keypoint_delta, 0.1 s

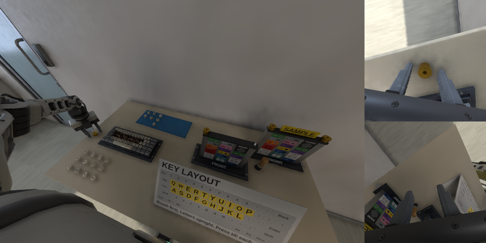R 443 293 40, 0 100 0, -64 0 -77, 44. L -499 535 444, 0 100 0, 73 0 68, 47. Base. Head 19 45. Camera 554, 0 71 71, 100 0 0

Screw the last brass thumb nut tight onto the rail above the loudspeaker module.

R500500500 L500506500500501500500501500 B500500500
